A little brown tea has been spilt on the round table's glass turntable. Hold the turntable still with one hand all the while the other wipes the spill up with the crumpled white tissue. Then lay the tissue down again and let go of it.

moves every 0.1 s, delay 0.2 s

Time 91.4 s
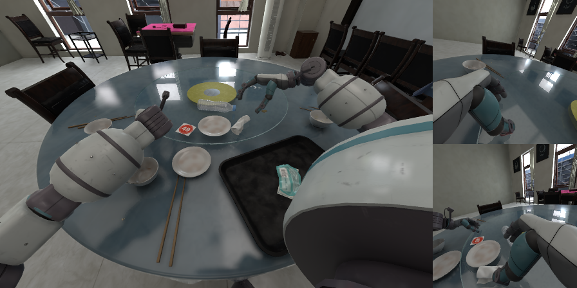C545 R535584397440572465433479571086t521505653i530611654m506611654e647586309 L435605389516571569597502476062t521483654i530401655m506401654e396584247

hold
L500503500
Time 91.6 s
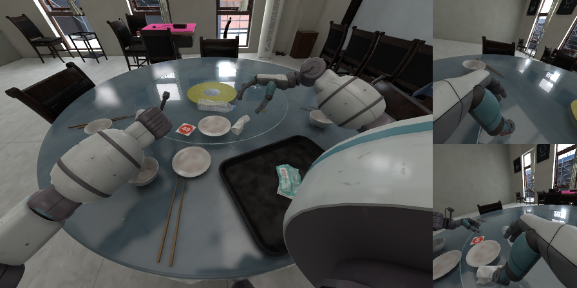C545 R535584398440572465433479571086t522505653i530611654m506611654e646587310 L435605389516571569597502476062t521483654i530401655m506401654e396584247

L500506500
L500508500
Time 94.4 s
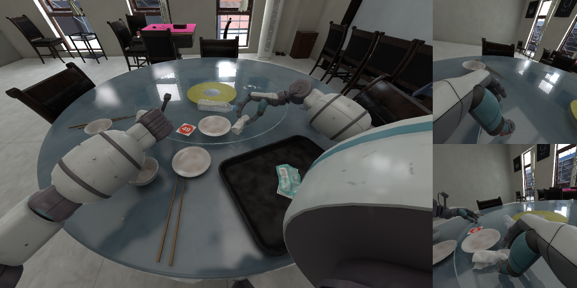C545 R531603397440572465433479571034t522527654i530579655m506584655e645592306 L435605389514570570597504476062t521483654i530401655m505401655e395584248

Rt500506500i500493500m500495500
Rt500506500i500493500m500495500
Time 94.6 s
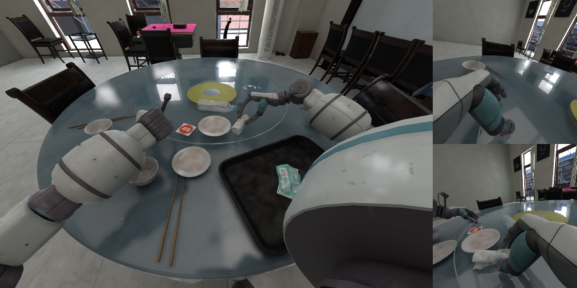C545 R531603397440572465433479571027t521530654i530575655m506581655e645592306 L435605389514570570597504476062t521483654i530401655m506400654e395584248

R499502501t500506500i500493500m500495500 Lm498496502
Rt500506500i500493500m500495500
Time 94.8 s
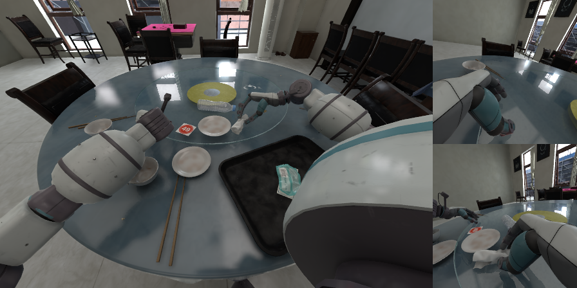C545 R531603397440572465433479571018t521535654i530570655m506577655e645592306 L435605389514570570597504476062t521483654i530401655m506400654e395584248

R499502501t500506500i500493499m500495500 L498508501
Rt500506500i500494499m500495500 L498507501
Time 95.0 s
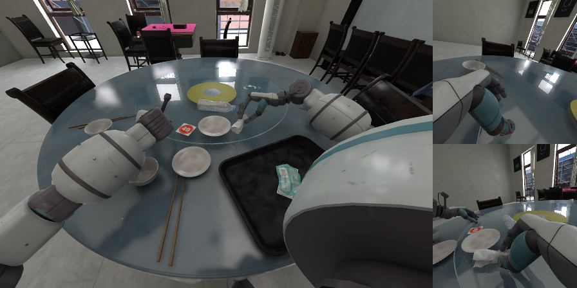C545 R531604397440572465433479571013t521537654i530567655m506575655e645592306 L435605389514570570597504476062t521483654i530401655m506400654e395584248

R500500501t500506500m500495500 L498506501m497497502
R500499501t500506500m500495500
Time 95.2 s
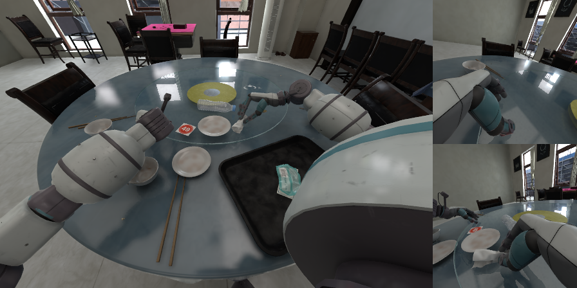C545 R531604397440572465433479571006t522541654i530563655m506572655e645592306 L435605389514570570597504476062t521483654i530401655m506400655e395584248

R500496501t500507500m500494500
R500489502t500508499m500494499e502492504 L499507500m497499501
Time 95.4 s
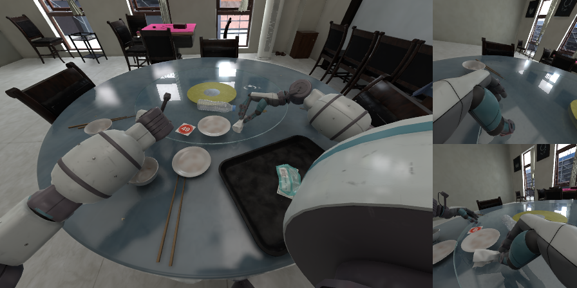C545 R531604397440572465433479571002t522543654i530562655m506569655e645592306 L435605389515570570597504476063t521483654i530401655m506399655e395584247

R503482505t500509499m500494500
R509477513t501512496i500492497m500497498
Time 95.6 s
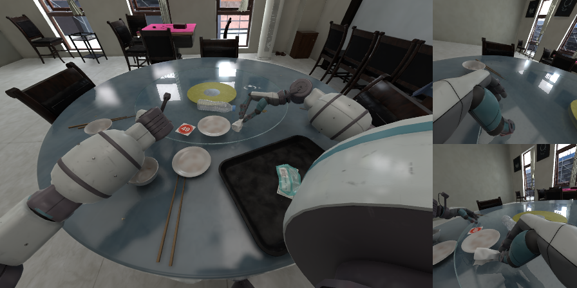C545 R531602397440572465433479571000t521545655i530563655m506565655e645592306 L435605389515570570597504476063t521483654i530401655m506399655e395584247

R517477521499500500500t502524492i499484494m500494497 Lm497500500
R524483530t504534485i498476489m501491494
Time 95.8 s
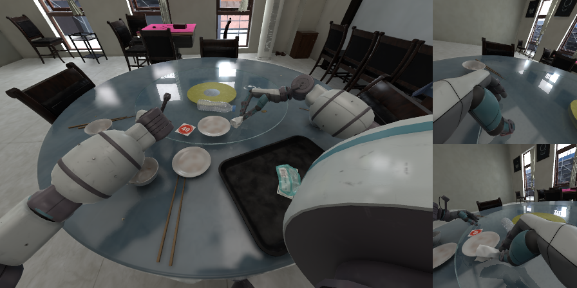C545 R532598398440572465433479571000t521547655i530564655m506562655e646590308 L435605389515570570597504476063t521483654i530401655m506399655e395584247

R528491534t504535485i498475489 Lm497500500
R530498537e495491518 Lm497500500
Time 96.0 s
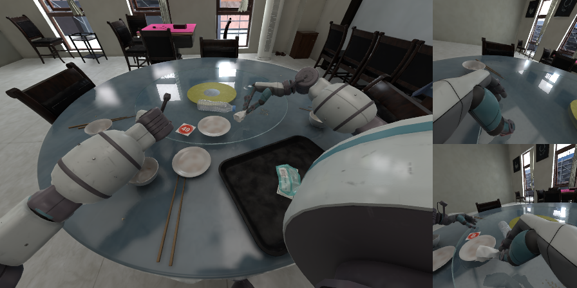C545 R536593403440572465433479571000t521548654i530564655m506561654e645588310 L435605389515570570597504476063t521483654i530401655m506399655e395584247

R530501537e495488519
R530502537500500500500e493489520
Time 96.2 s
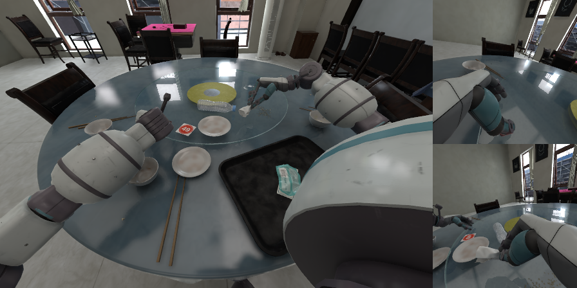C545 R543592410440572465433479571000t521548654i530563655m507561654e644587314 L435605389515570570597504476062t521483654i530401655m505400654e395584247

R529502536e492489520 Lm498499501
R527503533499500500500e492488520
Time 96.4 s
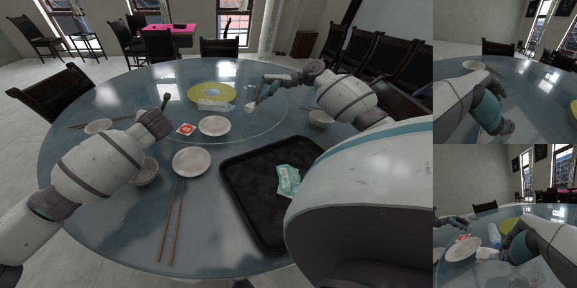C545 R549592418440572465433479571000t521548654i530563655m507561654e643584318 L435605389515570570597504476062t521483654i530401655m505401654e395584247

R524503529e492488520
R520502525500500500500e493489517
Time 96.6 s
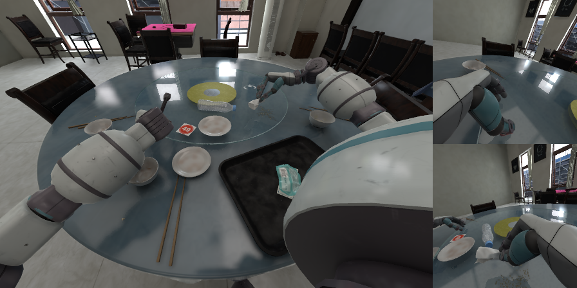C545 R557592427440571464433479571000t521548654i530563655m507561654e640581324 L435605389515570570597504476062t521483654i530401655m505401654e395584247

R515502520e495490512 Lm498498502
R510501514
